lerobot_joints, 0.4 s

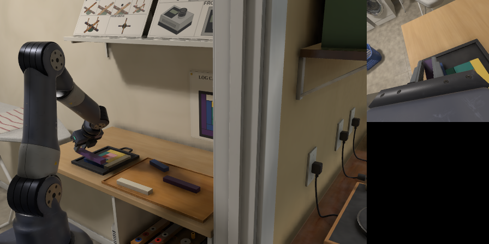R joints -19 22 108 62 46 72, 409 272 75, 9 70 -70, 99 -12 0, 23. Torso joints 438. Base. Camera -360 -835 591, 76 57 -31, 60 -80 -3
{"j1.pos": -19.1, "j2.pos": 22.3, "j3.pos": 107.6, "j4.pos": 62.0, "j5.pos": 46.3, "j6.pos": 72.3, "grip.pos": 21, "t1.pos": 437.9, "forward.pos": 0.0, "left.pos": 0.0, "turn_left.pos": 0.0}

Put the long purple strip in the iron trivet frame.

{"j1.pos": -21.1, "j2.pos": 26.9, "j3.pos": 105.2, "j4.pos": 62.3, "j5.pos": 47.9, "j6.pos": 67.7, "grip.pos": 12, "t1.pos": 438.0, "forward.pos": 0.0, "left.pos": -0.1, "turn_left.pos": 0.0}
